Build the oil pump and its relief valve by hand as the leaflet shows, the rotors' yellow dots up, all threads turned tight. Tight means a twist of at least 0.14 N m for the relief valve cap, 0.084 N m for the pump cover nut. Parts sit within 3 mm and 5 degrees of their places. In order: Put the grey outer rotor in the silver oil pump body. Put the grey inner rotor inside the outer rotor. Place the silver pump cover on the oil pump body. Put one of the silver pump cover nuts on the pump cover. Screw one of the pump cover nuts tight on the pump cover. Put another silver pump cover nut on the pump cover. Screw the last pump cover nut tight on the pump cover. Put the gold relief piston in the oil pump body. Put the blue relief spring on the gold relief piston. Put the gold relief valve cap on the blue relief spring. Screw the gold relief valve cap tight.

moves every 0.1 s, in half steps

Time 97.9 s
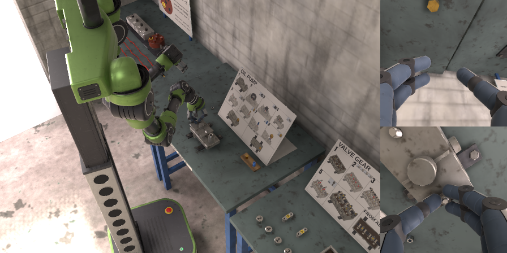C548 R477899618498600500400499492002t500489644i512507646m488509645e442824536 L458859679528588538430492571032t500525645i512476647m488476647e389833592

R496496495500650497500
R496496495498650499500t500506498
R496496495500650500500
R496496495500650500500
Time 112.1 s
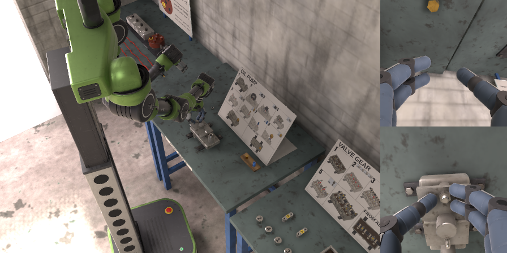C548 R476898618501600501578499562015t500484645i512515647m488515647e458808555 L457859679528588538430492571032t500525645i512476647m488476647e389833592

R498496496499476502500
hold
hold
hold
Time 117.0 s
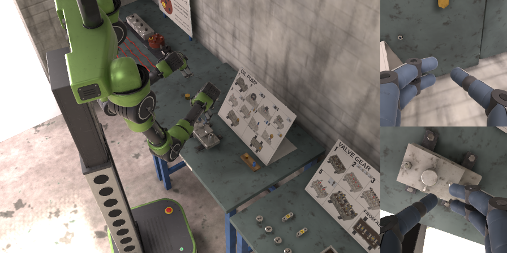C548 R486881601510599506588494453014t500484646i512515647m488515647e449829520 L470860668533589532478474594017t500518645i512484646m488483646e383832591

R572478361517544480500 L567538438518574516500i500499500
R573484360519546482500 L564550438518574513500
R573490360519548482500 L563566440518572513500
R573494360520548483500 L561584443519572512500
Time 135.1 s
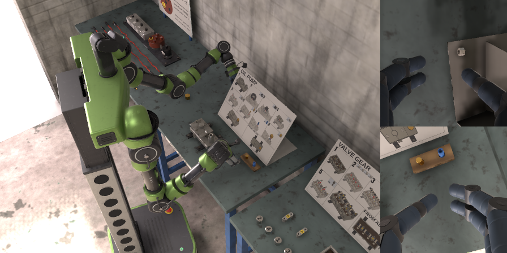C548 R520883543542588522533508406014t500484646i512515647m488515647e435886496 L536898671523595481532474409044t500531645i512470647m488471647e449860643

L544496475488502526500
L521496486
hold
hold
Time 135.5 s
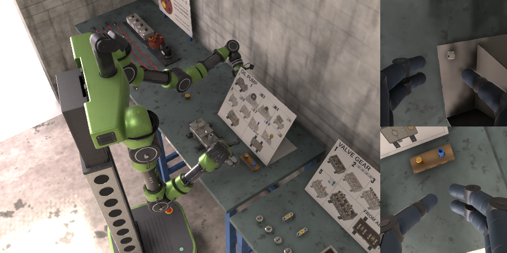C548 R519883543542588522533508406014t500484646i512515647m488515647e435886496 L540898669515596476533473410044t500531645i512470647m488471647e457852645

hold
hold
L504512491512498507500
L509528482522498514500
L512544474530496520500
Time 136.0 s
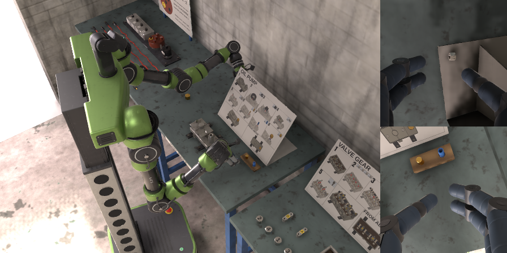C548 R519883543542588522533508406014t500484646i512515647m488515647e435886496 L540900668512597481535478409044t500531645i512470647m488471647e458852644

L513552472532496521500
L511552478525496516500
L508548483517498510500
L504540491509498504500
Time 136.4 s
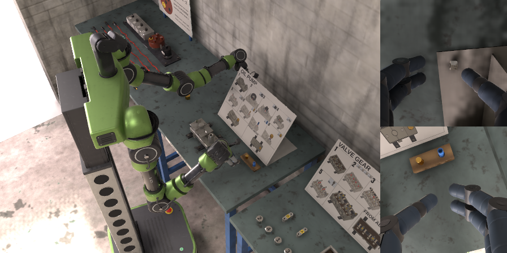C548 R519883543541588522533508406014t500484646i512515647m488515647e435886496 L542908665502600495538494408044t500531645i512470647m488471647e460853639

L501530496
hold
L498508499
hold
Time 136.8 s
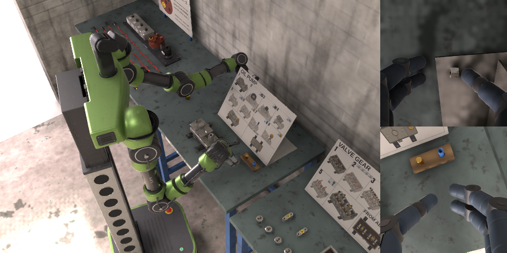C548 R519883543542588522533508406014t500484646i512515647m488515647e435886496 L542912665502600497538496408044t500531645i512470647m488471647e461853638

hold
hold
L497498500
L495496504
L494496505
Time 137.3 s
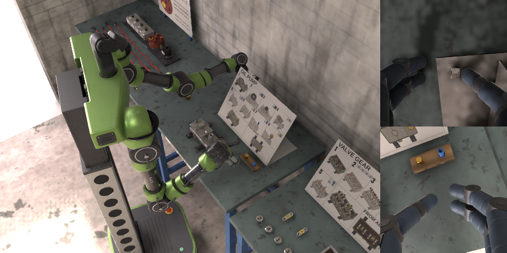C548 R519883543541588522533508406014t500484646i512515647m488515647e435886496 L542912665502600497538496408044t500531645i512470647m488471647e460853638

L494494508
L494494508
L494492508
L494492508
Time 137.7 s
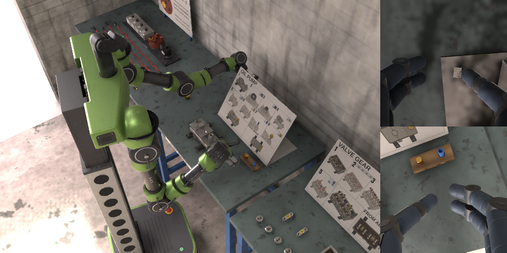C548 R519883543541588522533508406014t500484646i512515647m488515647e435886496 L542912667502600497538496408044t500531645i512470647m488471647e460853639

L494490508
L494492508
L494492508
L494494508
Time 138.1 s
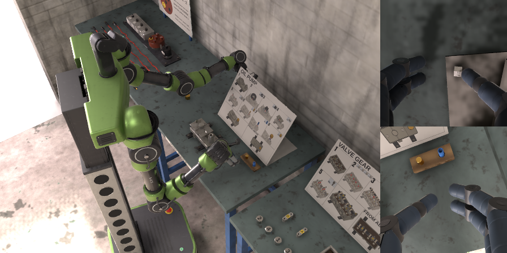C548 R519883543542588522533508406014t500484646i512515647m488515647e435886496 L541911668502600497538496408044t500531645i512470647m488471647e460853639

L494494508
hold
hold
hold
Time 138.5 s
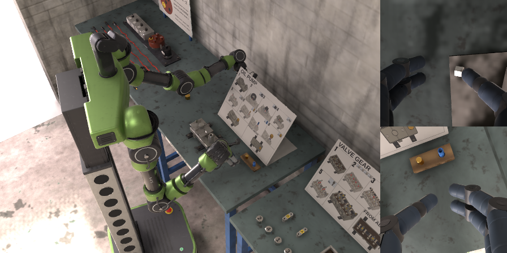C548 R519883543541588522533508406014t500484646i512515647m488515647e435886496 L541910669502600497538496408044t500531645i512470647m488471647e460852640

hold
hold
hold
hold
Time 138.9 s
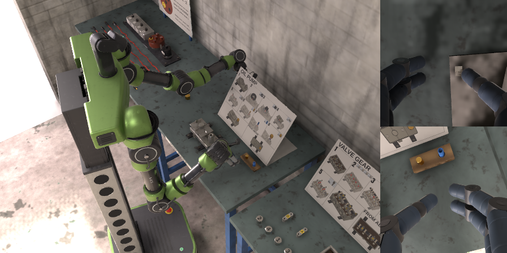C548 R519883543541588522533508406014t500484646i512515647m488515647e435886496 L541910669502600497538496408044t500531645i512470647m488471647e460852640

hold
hold
L500502493
L502506491
L502510491
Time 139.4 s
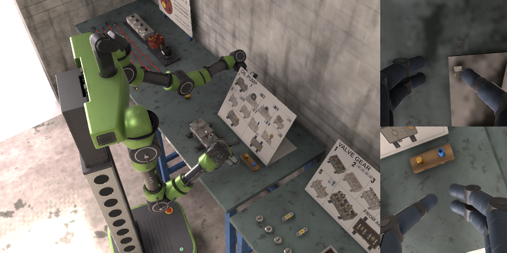C548 R519883543542588522533508406014t500484646i512515647m488515647e435886496 L541911669502600497538496408044t500531645i512470647m488471647e460852640

L500510497
L495506504
L492502511
L489500514
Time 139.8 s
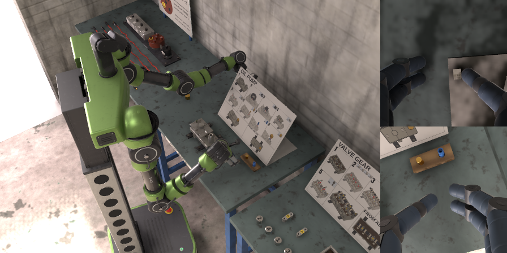C548 R519883543541588522533508406014t500484646i512515647m488515647e435886496 L541912669502600497538496408044t500531645i512470647m488471647e460852640

L489500514
L488498513
L488496513
L488494513
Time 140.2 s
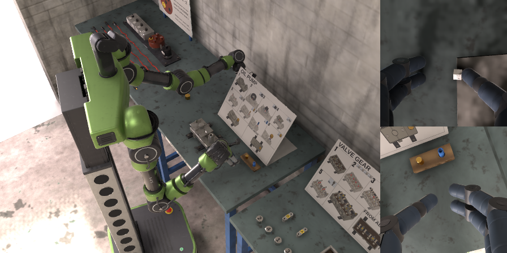C548 R519883543541588522533508406014t500484646i512515647m488515647e435886496 L539912671502600497538496408044t500531645i512470647m488471647e459852641

L489492514
L490492513
L492492511
L492494507
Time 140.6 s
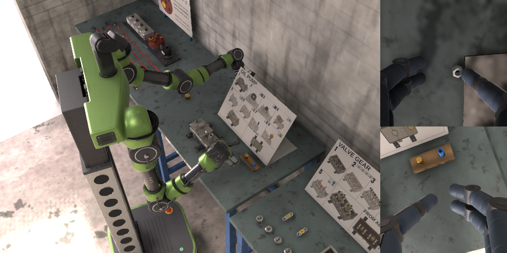C548 R519883543542588522533508406014t500484646i512515647m488515647e435886496 L538912674502600497538496408044t500531645i512470647m488471647e459852642

L495496504
hold
hold
hold
L500496487502492501500t500492500i500509500m500509500
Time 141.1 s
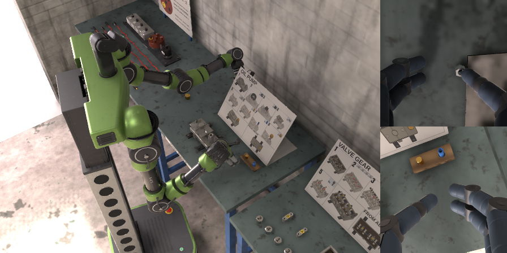C548 R519883543541588522533508406014t500484646i512515647m488515647e435886496 L537911674502600497538496408044t500531645i512470647m488471647e459852643

L502496477503484502500t500488500i500513500m500512500
L506498469505476504500t500488500
L508502469505472504500t500497499i500503499m500503499
L506504475503474502500t500498500i500503499m500503499
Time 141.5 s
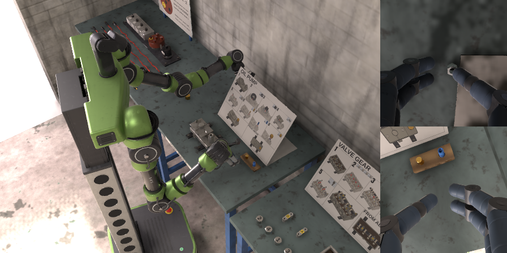C548 R519883543541588522533508406014t500484646i512515647m488515647e435886496 L538911671500600499548499412021t500520645i512481647m488481647e457856639

L505506484504478501500t500498499i500503499m500503499
L498506496503484500500t500493499i500506499m500506499
L494502505t500498500i500501500m500501500
L490502510500496500500t500499500i500501500m500501500
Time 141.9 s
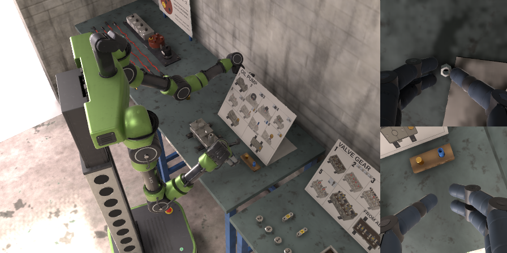C548 R519883543541588522533508406014t500484646i512515647m488515647e435886496 L539912669500600500556500417015t500517644i512484646m488485646e456858637

L488502513t500502501i500498501m500498501
L488502513
L488502513
L489500512
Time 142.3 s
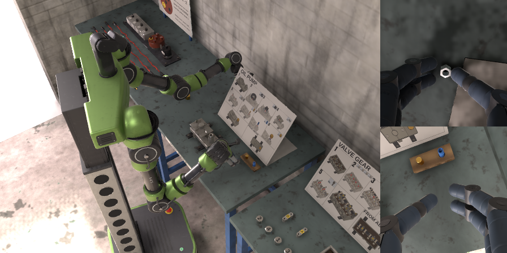C548 R519883543541588522533508406014t500484646i512515647m488515647e435886496 L537913671500600500557500418017t500518645i512483647m488483647e455858638

L491500508
L496500502
L501500496
hold
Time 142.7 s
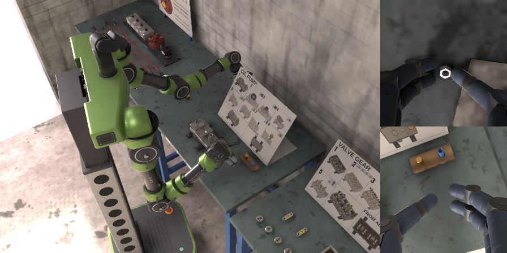C548 R519883543542588522533508406014t500484646i512515647m488515647e435886496 L536913673500600500557500418017t500518645i512483647m488483647e455858638

hold
hold
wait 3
L499498494500496500500t500495500i500505500m500505500
L500498493500492500500
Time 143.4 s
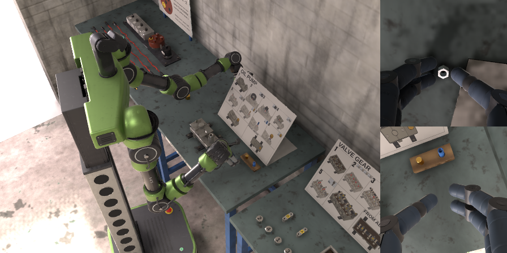C548 R519883543541588522533508406014t500484646i512515647m488515647e435886496 L537913672500600500557500418016t500517645i512484647m488484647e455858638

Li500505500m500505500
Lt500495500i500506500m500506500
Lt500495500i500505500m500505500
Li500506500m500506500
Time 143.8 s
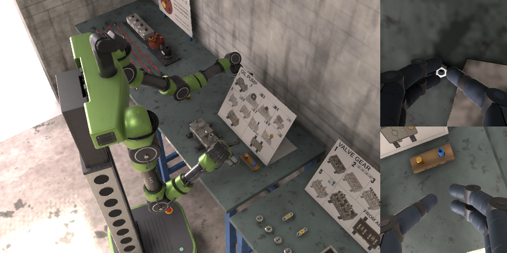C548 R519883543542588522533508406014t500484646i512515647m488515647e435886496 L537913672500600500560500420004t500511646i512490647m488490647e454859638

Lt500501500i500501500m500506500
L498500499t500496498i500503498m500503498
Lt500492496i500506497m500505497
Lt500488495i500507497m500506497
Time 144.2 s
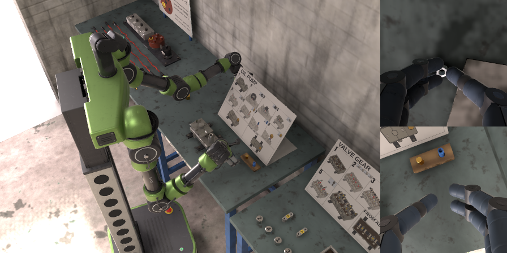C548 R519883543542588522533508406014t500484646i512515647m488515647e435886496 L537913672500600500560500420002t500511645i512491647m488492647e455859638

Lt500490496m500506497
Li500507497
Lm500507497
L498496499
L498488499
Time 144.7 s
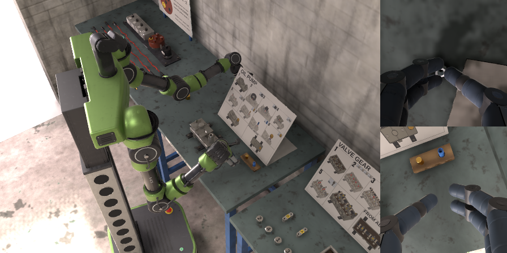C548 R519883543542588522533508406014t500484646i512515647m488515647e435886496 L537913672500600500560500420001t500509645i512492646m488492646e454859638

L497476500
L490466507502502497500
L478460519503502492500
L459460531505502486500
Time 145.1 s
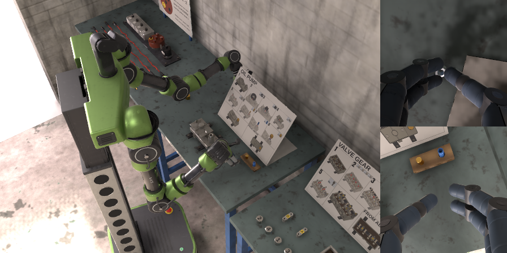C548 R519883543541588522533508406014t500484646i512515647m488515647e435886496 L536909673501600501559500419001t500509645i512492646m488492646e453860638

L437462543506498482500
L416466542506492479500
L399468537506484479500
L388470528503478482500
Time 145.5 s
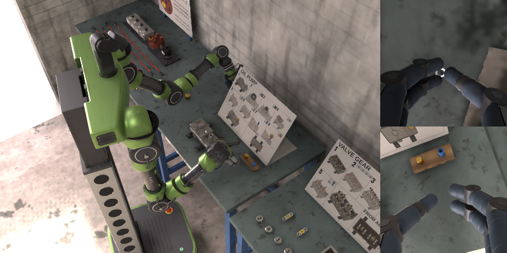C548 R519883543541588522533508406014t500484646i512515647m488515647e435886496 L525904679512599504562496421001t500509645i512492646m488492646e443867637

L384472520501476486500
L382472514498474489500
L382474506497472490500
L383474499497472488500
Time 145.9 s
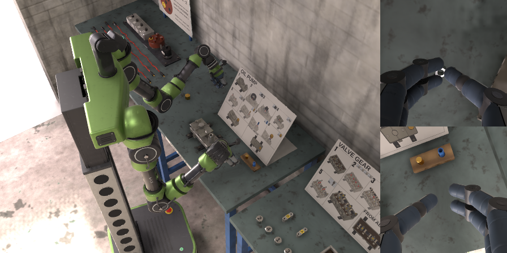C548 R519883543541588522533508406014t500484646i512515647m488515647e435886496 L508900682518598506571491430001t500509645i512492646m488492646e429876632

L384474490498476486500
L396474472502482481500
L411476453507490478500
L440480427513504472500
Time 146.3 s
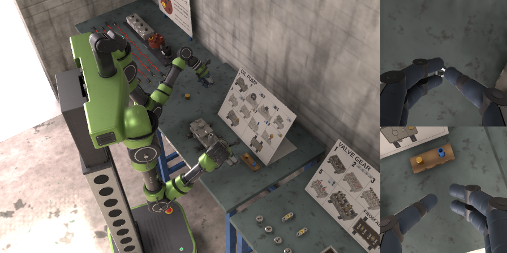C548 R519883543541588522533508406014t500484646i512515647m488515647e435886496 L491896680527596509577484439001t500509645i512492646m488492646e416882623

L469484409519516472500
L487488398522524474500
L494488395522526481500
L485486406517520490500
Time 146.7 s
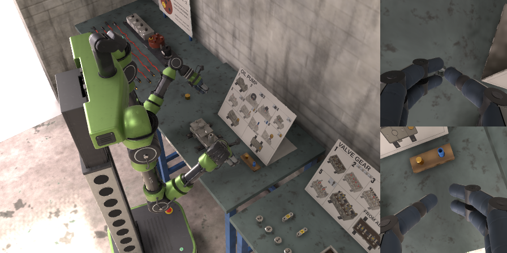C548 R519883543541588522533508406014t500484646i512515647m488515647e435886496 L488894665541590516569481430001t500509645i512492646m488492646e405886608

L478484423512514497500
L480488450
hold
hold
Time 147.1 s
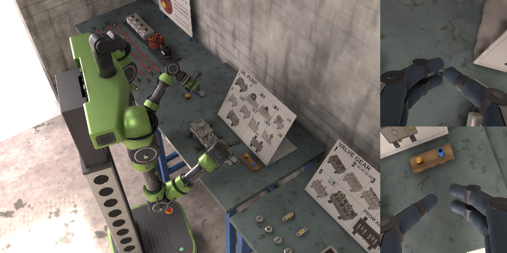C548 R519883543542588522533508406014t500484646i512515647m488515647e435886496 L485892656543588518564484425001t500509645i512492646m488492646e400886602

L496498495
hold
hold
hold
R498500499 L498500499
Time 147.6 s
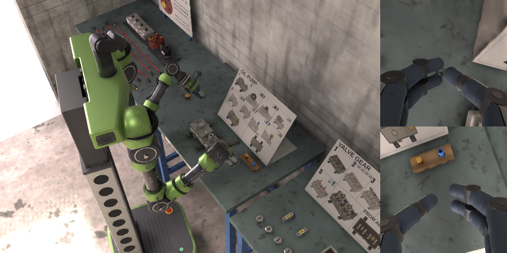C548 R519883543542588522533508406014t500484646i512515647m488515647e435886496 L485892655543588518564484425001t500509645i512492646m488492646e400886601

hold
Re494492498 Le497492498
R498500499e490484497 Le495484494
Re484476495 L498500499e492476491
Re479472494 Le490472490
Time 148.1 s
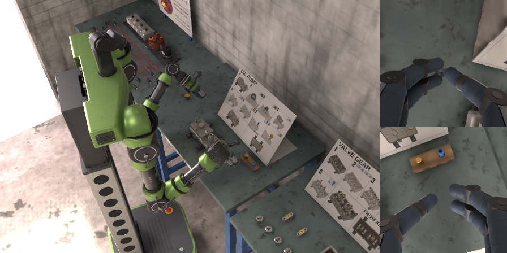C548 R519883543541588522533508406014t500484646i512515647m488515647e434885496 L485892655543588518564484425001t500509645i512492646m488492646e399885600

Re478466493 Le490466487
Re475462494 Le490462487
Re473456492 Le488456486
Re473452492 Le486452485
